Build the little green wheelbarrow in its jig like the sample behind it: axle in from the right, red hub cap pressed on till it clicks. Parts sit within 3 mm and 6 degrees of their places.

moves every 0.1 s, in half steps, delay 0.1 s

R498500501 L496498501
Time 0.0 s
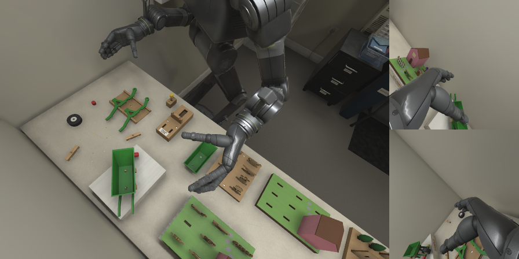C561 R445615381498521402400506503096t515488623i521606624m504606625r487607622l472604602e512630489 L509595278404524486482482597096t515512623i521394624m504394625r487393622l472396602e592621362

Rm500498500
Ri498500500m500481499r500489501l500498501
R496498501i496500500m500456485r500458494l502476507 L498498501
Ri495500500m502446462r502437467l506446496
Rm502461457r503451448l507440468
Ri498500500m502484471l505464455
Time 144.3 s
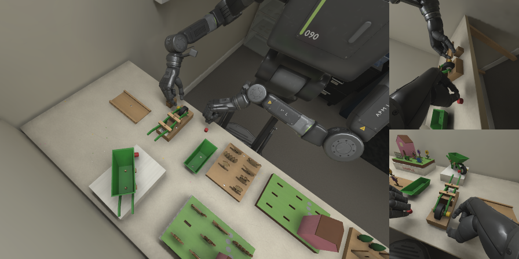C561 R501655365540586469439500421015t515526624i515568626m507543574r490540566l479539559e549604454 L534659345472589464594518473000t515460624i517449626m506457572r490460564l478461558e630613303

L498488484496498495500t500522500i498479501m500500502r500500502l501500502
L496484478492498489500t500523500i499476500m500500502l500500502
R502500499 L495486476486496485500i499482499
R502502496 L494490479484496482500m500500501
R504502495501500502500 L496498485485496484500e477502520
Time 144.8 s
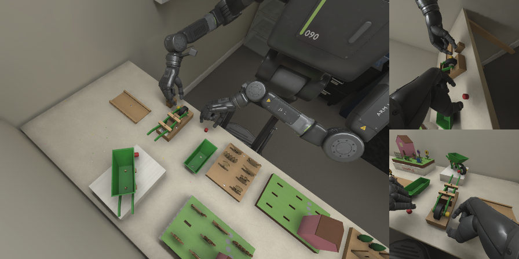C561 R500655366540586469439500421015t515526624i515568626m507543574r490540566l479539559e549603454 L534657341482588456596507474030t515485624i515422626m506457574r490460566l478461559e625610302

L497502490490498487500e490510523
L501506494495498494500e499512518
hold
hold
hold
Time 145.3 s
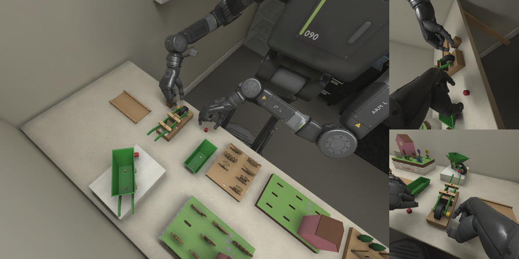C561 R501655365540587470439500421015t515526624i515568626m507543574r490540566l479539559e549604454 L533657339487587452597500475032t515486624i515421626m506457574r490460566l478461559e624612305

L500510497t500496500i500504500e506506508
L500520497t500494500i500505500e512514516
L502526496i500505500e519522526
L502526496t500496500i500506500e523524530
L503526498t500496500i500506500e519520528
L502522499t500496500i500506500e514516522
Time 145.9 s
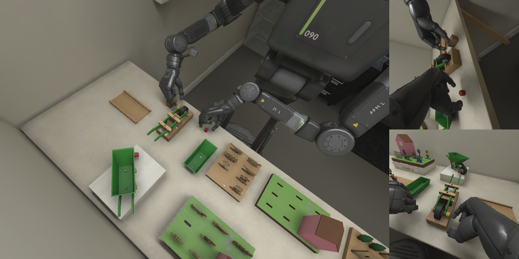C561 R501655365540587470439500421015t515526624i515568626m507543574r490540566l479539559e549604454 L534663339488587452597500475022t515479624i515428626m506457574r490460566l478461559e628616311

L500514497t500496500i500506500e508510514
L499508498t500496500i500506500e503504508
Lt500496500i500506500
Lt500496500i500506500
Lt500496500i501506500
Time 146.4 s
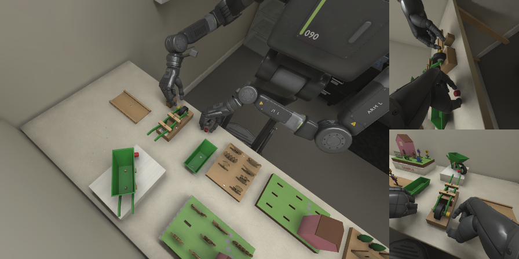C561 R501655365540587470439500421015t515526624i515568626m507543574r490540566l479539559e549604454 L533666339487587452597500475012t515473624i515437626m506457574r490460566l478461559e629617313

Lt500495500i501507500
Lt500495500i501507500
Lt500498500
L502500496t500496499i501506498m500500499
L502496496t501491497i502510496m500500497r500500498l501499498
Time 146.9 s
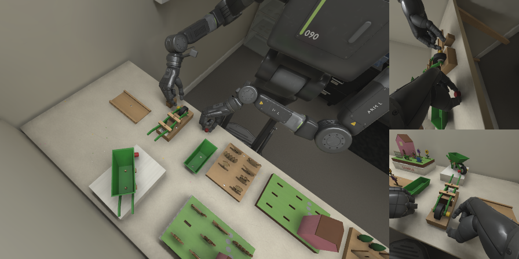C561 R501655365540587470439500421015t515526624i515568626m507543574r490540566l479539559e549604454 L533665339487587452597500475006t515470625i516443627m506457574r490460566l478461559e629617313

L502490499501500502500t501492498i501507497r500500497
L501482502504498505500t501494498i501505498m500500497r500500497l501500497
L504476505507494510500m500500497r500500497l500500498
L505474506512488513500m500500497r500500497l500500498
L504480505517486520500m500500497r500499498l500499498
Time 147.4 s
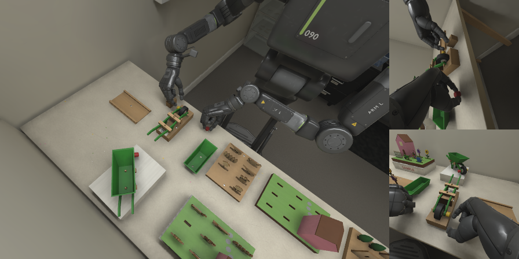C561 R501655365540587470439500421015t515526624i515568626m507543574r490540566l479539559e549604454 L534662340485588454597505478005t515470624i516443626m506456570r490460562l479460556e631618313

L501486504521484524500
L501488504525484526500
L500490503525484526500
L497492502527484525500
L496492501527484525500e530512520
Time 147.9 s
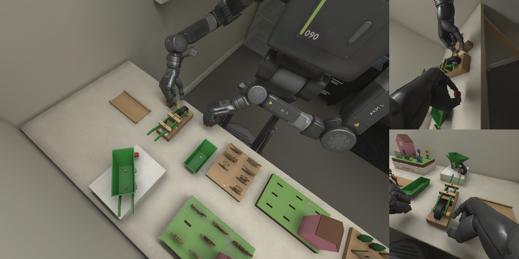C561 R501655365540587470439500421015t515526624i515568626m507543574r490540566l479539559e549604454 L533659342472591469596528494005t515470624i517443626m506456567r490459560l479459554e641622318

L496492501528486524500
L494494499530486523500
L494496499531488521500
L493494498531488521500
L492494496531490521500
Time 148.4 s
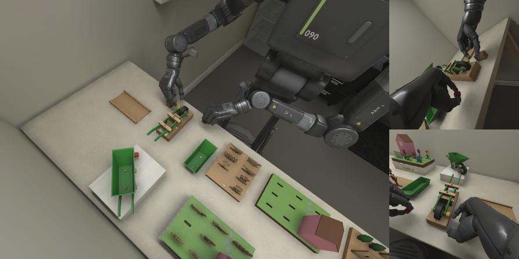C561 R501655365540587470439500421015t515526624i515568626m507543574r490540566l479539559e549604454 L531657344456589488588545515005t515470624i517443626m506456567r490459560l479459554e648625324

L492496496533490520500
L494498495533490517500
L492496496535490516500
L491496494535490516500e508504524
L490498493535492513500e504502522
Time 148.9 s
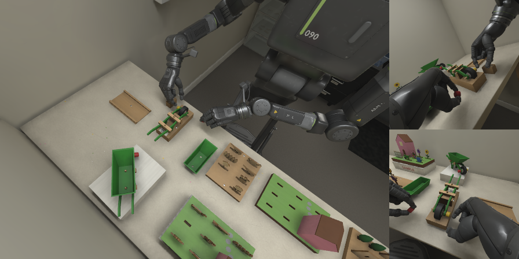C561 R501655365540587470439500421015t515526624i515568626m507543574r490540566l479539559e549604454 L528656344442581508578551537005t515470624i517443626m506456567r490459560l479459554e652627331

L490498493537492512500e501502522
L490498493537492509500e498502521
L490498493539492508500
L487498492539492505500
L487500492538492504500
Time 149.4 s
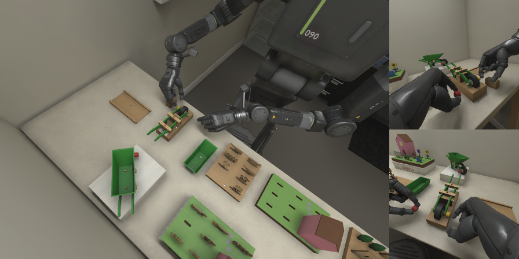C561 R501655365540587470439500421015t515526624i515568626m507543574r490540566l479539559e549604454 L525656344434570528570542558005t515470624i517443626m506456567r490459560l479459554e652627335

L487500492537492502500
L488502494538492501500
L487500492539490498500
L487504492539490495500
L486504495536490495500
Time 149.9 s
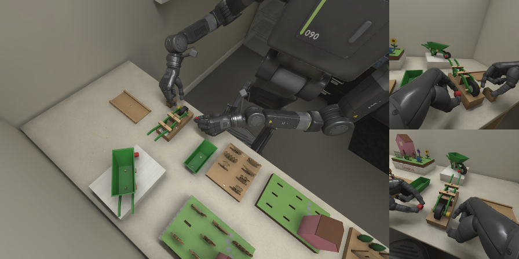C561 R501655365540587470439500421015t515526624i515568626m507543574r490540566l479539559e549604454 L522656343431557544564521574005t515470624i517443626m506456567r490459560l479459554e648627335

L486506498532492493500
L486506501525492493500t502494499i500505498r500499499
L488504501516494495500
hold
L499500498504500499500
